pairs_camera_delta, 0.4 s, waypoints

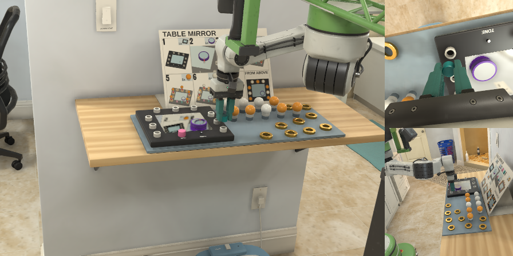R 102 -38 1678, -5 91 42, -96 7 -28, 23. Base. Camera 730, 5 -91 -41

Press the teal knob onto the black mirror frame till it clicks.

position x=-66 y=+24 z=-41 rotation rx=-0.2 ry=+0.0 rz=+0.2 grip=-22 | base forward=+0 left=+1 turn_left=+0.0
